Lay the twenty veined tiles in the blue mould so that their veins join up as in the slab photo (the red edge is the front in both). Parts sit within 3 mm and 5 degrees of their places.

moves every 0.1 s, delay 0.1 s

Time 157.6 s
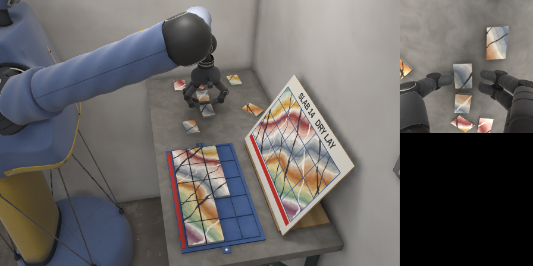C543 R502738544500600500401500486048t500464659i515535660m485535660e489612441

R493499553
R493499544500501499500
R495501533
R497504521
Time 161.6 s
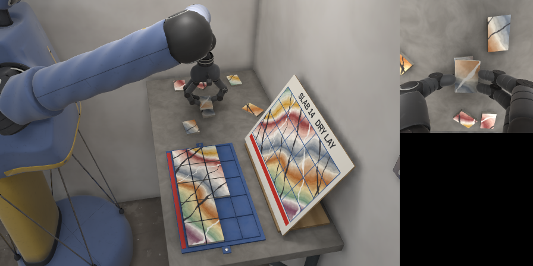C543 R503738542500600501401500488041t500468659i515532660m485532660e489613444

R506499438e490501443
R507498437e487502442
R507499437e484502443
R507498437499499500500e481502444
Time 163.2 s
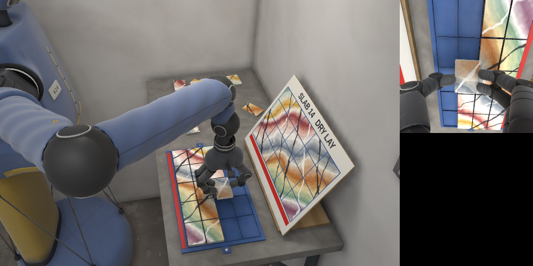C543 R514738433500600501401500484041t500468659i515532660m485532660e447621356

R502502480
R501505490
R500507497499499499500
R500507500
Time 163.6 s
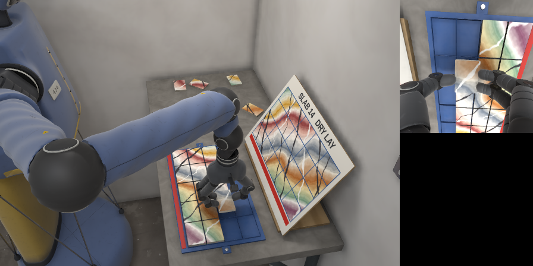C543 R515741425500600501401500483041t500468659i515532660m485532660e442624350

R499505501
R499502501
hold
hold
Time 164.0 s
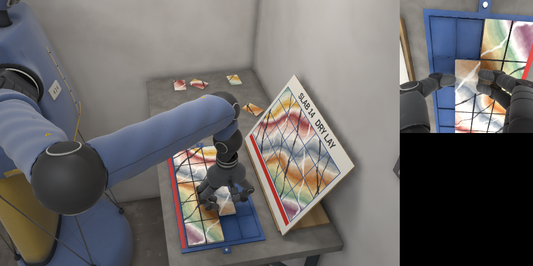C543 R515743425501600500402501483041t500468659i515532660m485532660e442626350

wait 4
R499501501
R499504501
R499506501
R500505501
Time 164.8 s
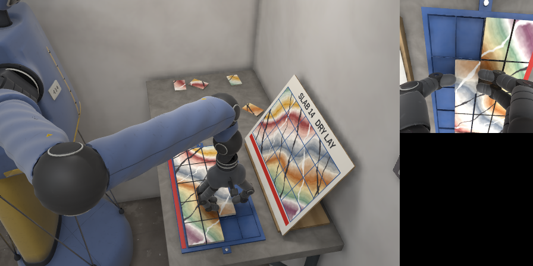C543 R515745425500600500402501483041t500468659i515532660m485532660e443626350

R499503501
R499501501
hold
R499499501
hold
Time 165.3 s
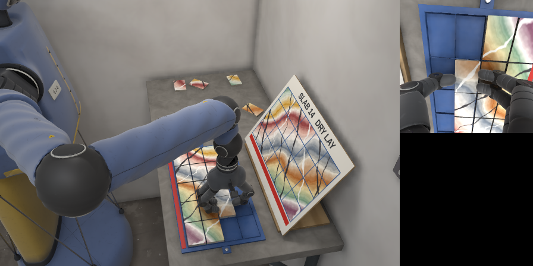C543 R515746425500600500402500483041t500468659i515532660m485532660e444627350

hold
R499500501t500504498i500497499m500497499
R499500501500500500500t500499500i500499500m500499500
Rt500498500i500502500m500502500
Rt500497500i500503500m500503500
R499499501t500497500i500504501m500504501
hold
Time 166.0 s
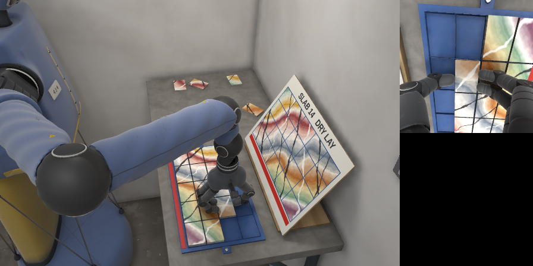C543 R515747425500600500402500483044t500466659i515532660m485532660e444627351

Ri500503502m500503502
Ri500503502m500503502
R498496501i500503502m500503502
R498491501i500503502m500504502
R498484505t500499500i500502500m500502500
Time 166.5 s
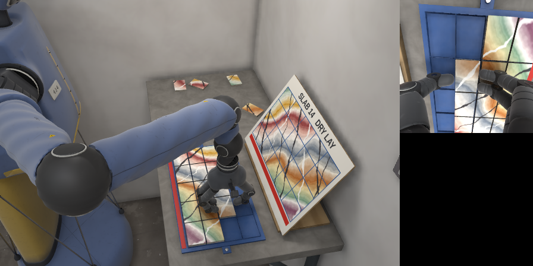C543 R515746425500600500402500483048t500464659i515535661m485535661e444627351

R498478513500499500500i500499498m500499498e502488507
R497481527499497500500m500498498
R496488543499495500500
R497495554500493500500e527489530
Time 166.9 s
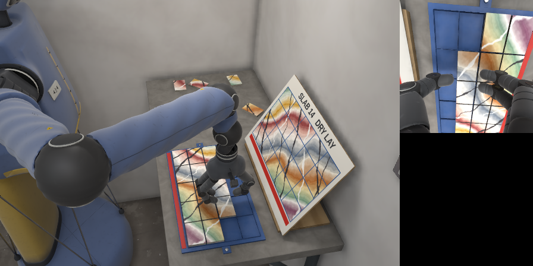C543 R515739431500600500402500481050t500463659i515535660m485536661e445622354

R500498559500492500500e532489537
R502498563500492500500e535492542
R505498563501493500500e533493544
R507499562501493500500e532495546
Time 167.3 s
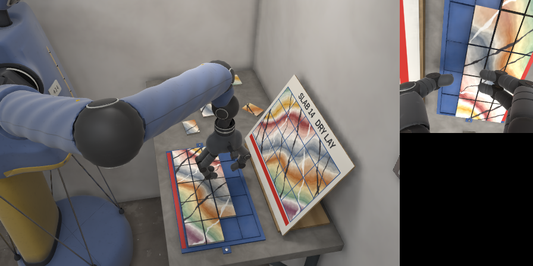C543 R515738456500600499405500470049t500463659i515535660m485535660e459617371

R510498562501492500500e531496548
R513499562501492500500e530498550
R516498562501492500500e528500551
R517499560501492500500e525501551
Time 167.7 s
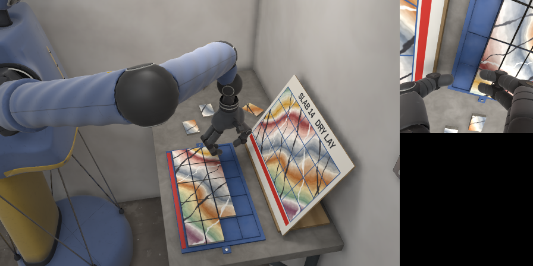C543 R520738483500600499409499459049t500463659i515535660m485535660e474613393

R519498559501492499500e522501552
R521498558501493499500e520503553
R523499558501493499500e518505555
R526498558501492499500e516505557
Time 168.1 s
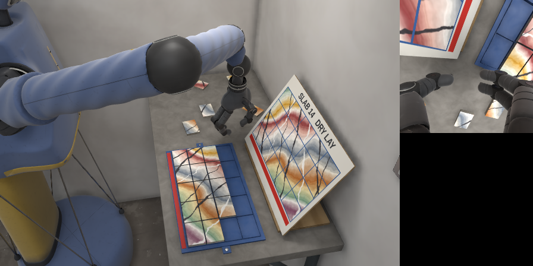C543 R529738508499600499414499449049t500463659i515535660m485535660e484613418

R527498557501492499500e514507558
R526499553501493499500e511508555
R525499548500492499500
R522499539500492499500
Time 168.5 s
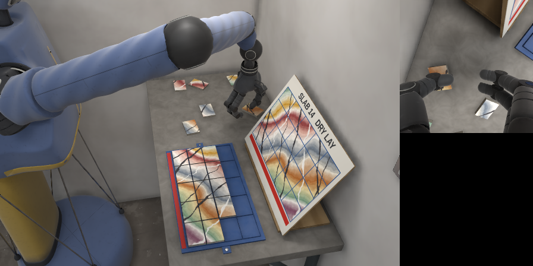C543 R542738533499600500421499439049t500463659i515535660m485535660e490614443

R516500529501493498500
R510503518501493498500
R505506508501493499500
R502509503500495499500
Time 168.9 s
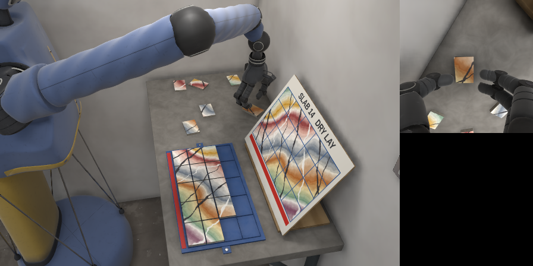C543 R549739546499600500428499430049t500463659i515535660m485535660e491617459

R500509501500496499500
R499506501
R499503501500499500500
R499501501500499500500
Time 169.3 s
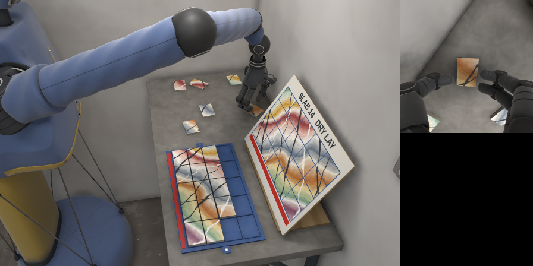C543 R550743547500600500433500426049t500463659i515535660m485535660e492619460

hold
hold
hold
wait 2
R499504499
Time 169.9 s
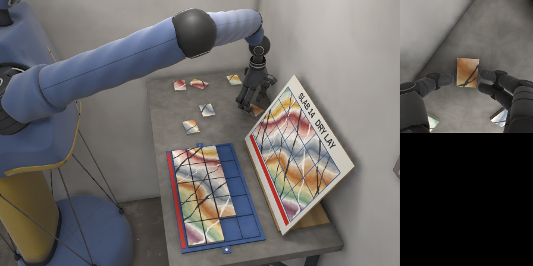C543 R550744547500600500434500425049t500463659i515535660m485535660e492619461

R498510499
R498512499
R499509500
R499504501
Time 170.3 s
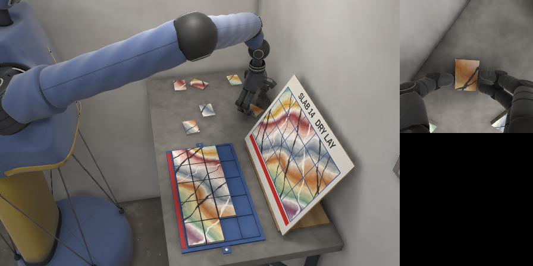C543 R550747546500600500434500425049t500463659i515535660m485535660e493621460

hold
hold
hold
R499499500t500505500i500495500m500494500
hold
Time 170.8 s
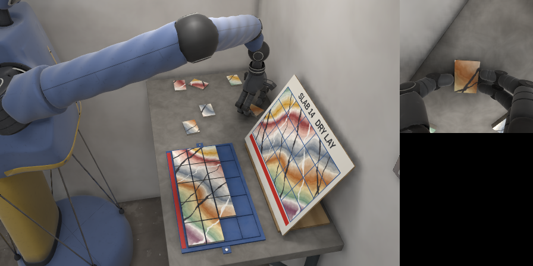C543 R550749546500600500434500425049t500463659i515535660m485535660e493622460

Ri500495500
Rt500502499i500495500m500495500
Rt500503499i500499500m500499500
Rt500506498i500497499m500497499
Rt500509496i500495497m500495497
Rt500510496i500494497m500493497
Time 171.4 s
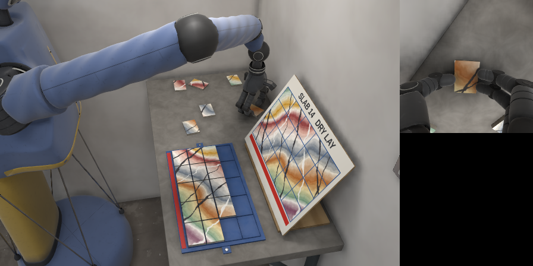C543 R550749546500600500434500425041t500467660i515531660m485531661e493622460

R499496501
R499490500
R496482497500503499500
R491474492500508499500
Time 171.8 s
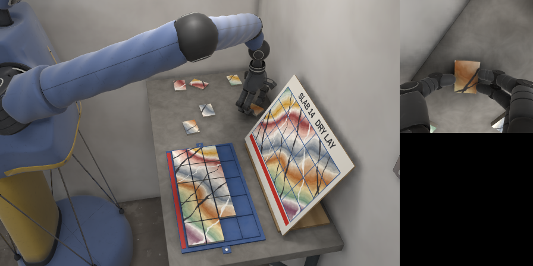C543 R550746546500600500433500426041t500467660i515531660m485531660e493621460

R484475482500515500500
R475483469500524501500e497494461
R470492459500531501500e497500451
R467496454500535501500e496505444
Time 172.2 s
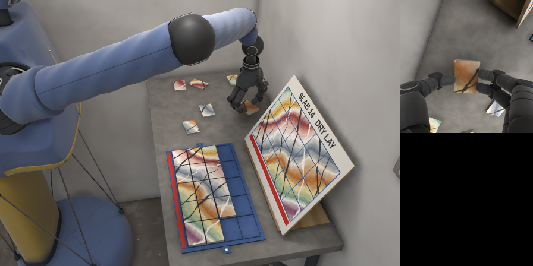C543 R542738535501600500415501447041t500467660i515531660m485531660e491616447

R467499450500537501500e494509442
R469499449499537501500e491509443
R470499447499538501500e489510443
R473499446499538501500e484502446
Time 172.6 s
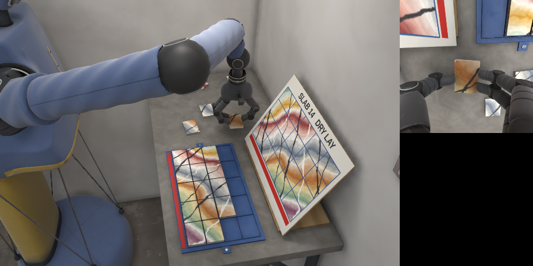C543 R528738514501600500400501500041t500467660i515531660m485531660e487618421

R475499444500538502500e478493450
R478499444500537502500e476497449
R481498443499537501500e477507447
R483499442499537501500e476513447
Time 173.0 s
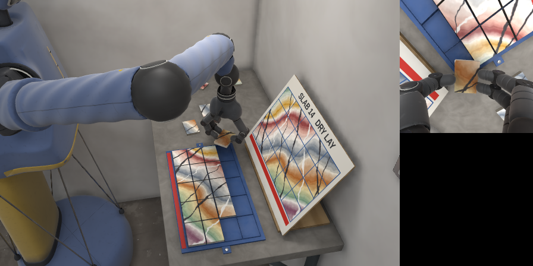C543 R518738489501600501416500554041t500467660i515531660m485531660e478617397

R487499442500537501500e472512447
R490499441500537501500e470513450
R493499441499537501500e470514453
R495499441499537501500e469515456
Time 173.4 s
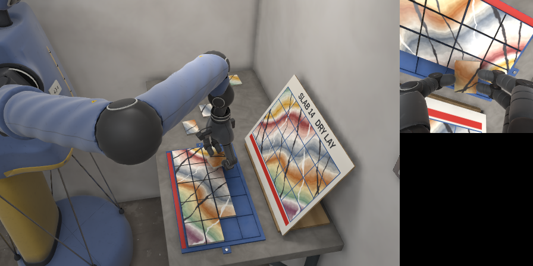C543 R512738463501600501458500591041t500467660i515531660m485531660e465622374

R499498440499537501500e468516458
R501498440499537501500e468516462
R504498441499537501500e469516466
R507498442499537500500e471516470
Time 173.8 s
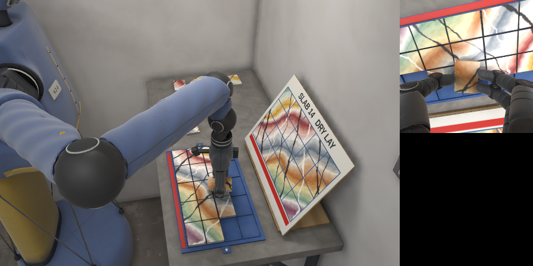C543 R512738437500600501514499599041t500467660i515531660m485531660e450628355

R509498444499537500500e474515475
R510498450499537500500e480514481
R510499458499537500500e484503488
R509500470499536500500e490495495
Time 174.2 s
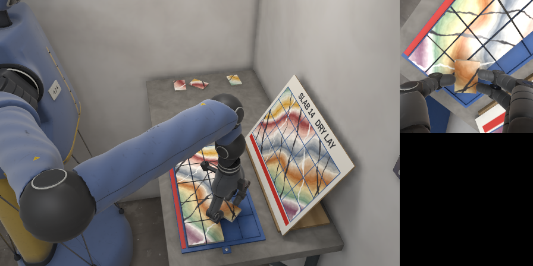C543 R516738413500600501565499576041t500467660i515531660m485531660e437635343

R506502481498535500500e495501496
R502505490499533500500e498505497
R501508496499527500500
R500507500499519500500
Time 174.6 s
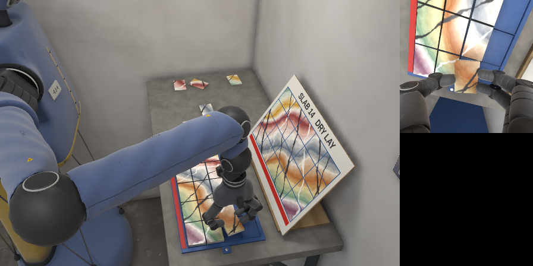C543 R518740406499600501594500534041t500467660i515531660m485531660e434634341

R499505501499513499500
R499501501500507499500
R498499501
hold
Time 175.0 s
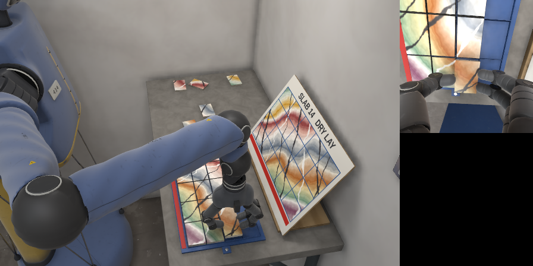C543 R518743405500600500598500517041t500467660i515531660m485531660e435636341

hold
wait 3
R500501501
R500503501
R499505501
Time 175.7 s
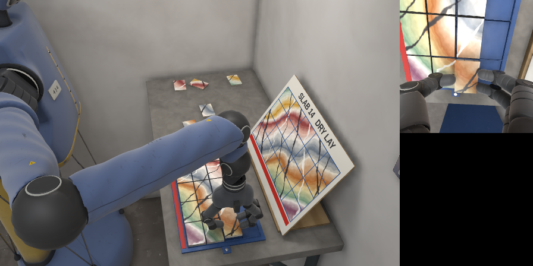C543 R518743405500600500598500518041t500467660i515531660m485531660e435636341

R499505501
R499503501
R499501501
hold
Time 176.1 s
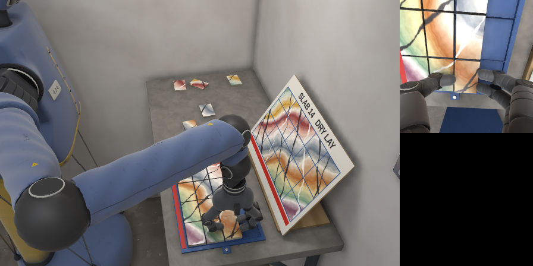C543 R518746405500600500598500518041t500467660i515531660m485531660e435637341

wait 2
Rt500505498i500497499m500496499
Rt500500501i500499500m500499500
Rt500498500i500502500m500502500
Rt500497500i500503500m500503500
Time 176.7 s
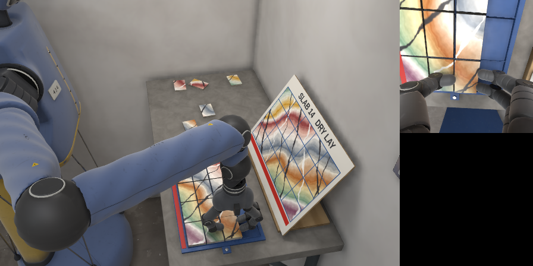C543 R518746405500600500598500518041t500467659i515531660m485531661e435638341

Rt500496500i500504501m500504500
Ri500502500
Rt500497501
Rt500498500
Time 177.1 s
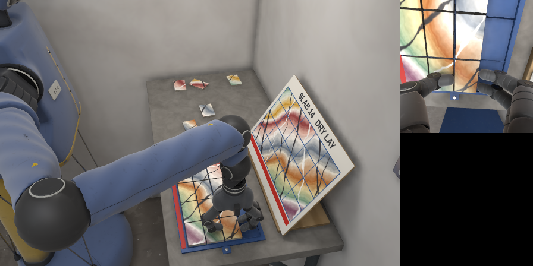C543 R518746406500600500598500518048t500464659i515534661m485535661e435638341

R499495501
R499490502t500498501
R499484506t500499500
R499479513t500501500e504489506
R499481526t500501499
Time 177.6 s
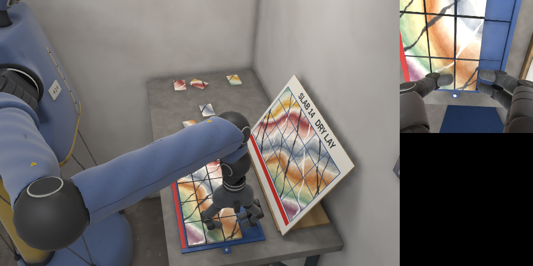C543 R518743406500600500598500518050t500462660i515534660m485535661e435637341

R499489541m500500499
R500495553499499500500t500501499e529490525
R500498559e532488530
R500499562e533490532
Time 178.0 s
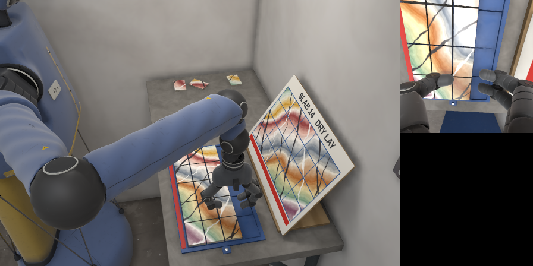C543 R519738422500600499598500518049t500464659i515534660m485535660e444630349

R500498563501499500500e534493535
R501498562e532493536
R501499562e531494537
R501498563501499500500e532495541
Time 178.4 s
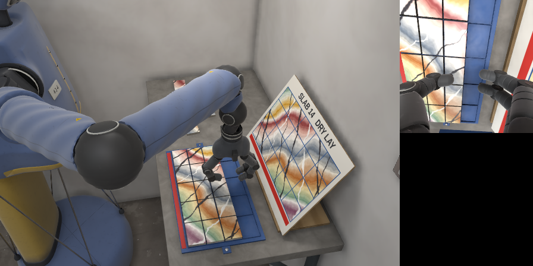C543 R520738449500600499598500519048t500464658i515534660m485535660e459625365

R501498562e530497541
R502498562e529498544
R503499561e527499545
R502499562501499500500e526500547
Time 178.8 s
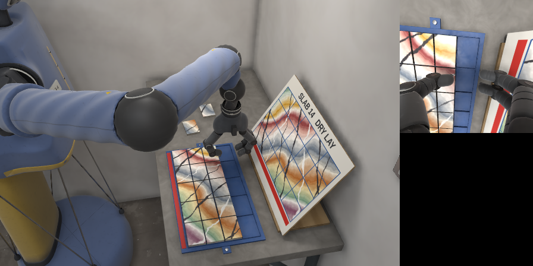C543 R521738476500600499598500520048t500464658i515534660m485535660e473622385

R503498562e524500549
R503498563e522500551
R503499563e520502552
R504499561501499499500e518503552
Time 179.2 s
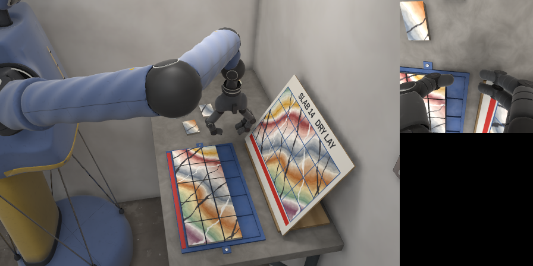C543 R523738503499600499598501521048t500464658i515534660m485535660e484621408

R504498562e516504553
R504498561501499500500e514506555
R504499561e511506556
R505499562e508504557
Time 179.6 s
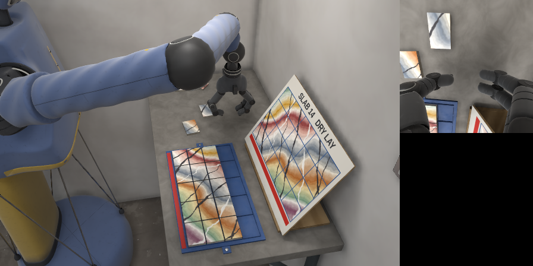C543 R526738530499600500598501522048t500464658i515534660m485535660e491621432

R505499562500499499500
R506498561
R506499563
R506499561e497508559
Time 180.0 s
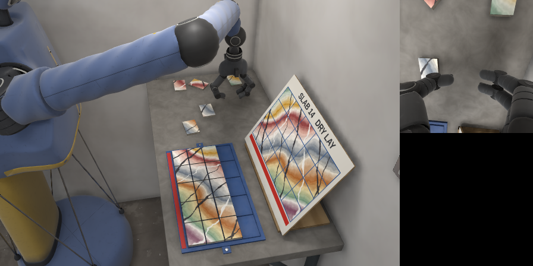C543 R529738557499600499597501523048t500464658i515534660m485535660e494623459

R506499561501499499500e494507561
R506498558e492509559
R507499554e490511557
R506500544e489509547
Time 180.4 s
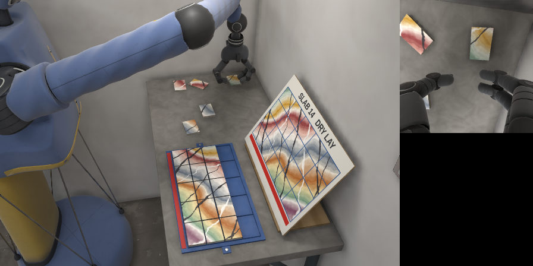C543 R533738583499600499597501524048t500464658i515534660m485535660e492626486

R504501533501499499500
R502503520
R501507510
R500509504
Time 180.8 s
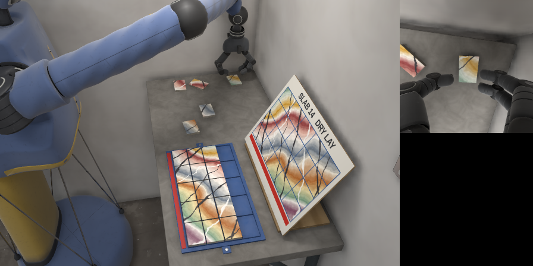C543 R535739598499600500597501525048t500464658i515534660m485535660e488629502

R499509501500499499500
R499506499
R499503500
hold
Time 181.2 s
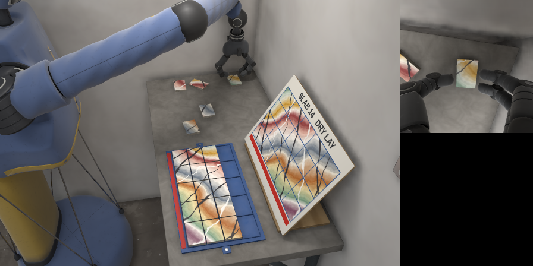C543 R535743599500600500597501525048t500464658i515534660m485535660e488632504

hold
hold
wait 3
R500505499
R500511498
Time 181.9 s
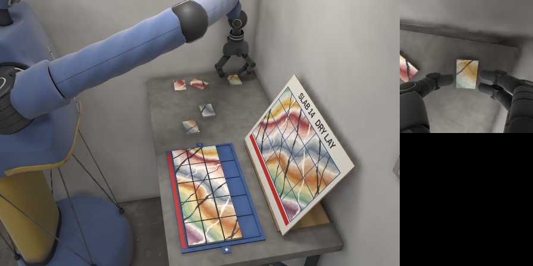C543 R535743599500600500597500525048t500464658i515534660m485535660e488632504

R500512498
R499509499
R499505500
hold
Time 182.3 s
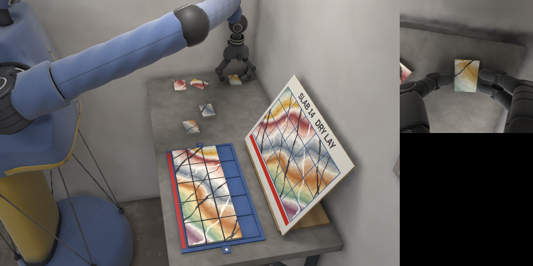C543 R536748599500600500597500525048t500464658i515534660m485535660e489635503

hold
hold
Rt500505500i500496500m500495500
hold
Ri500495500m500495500
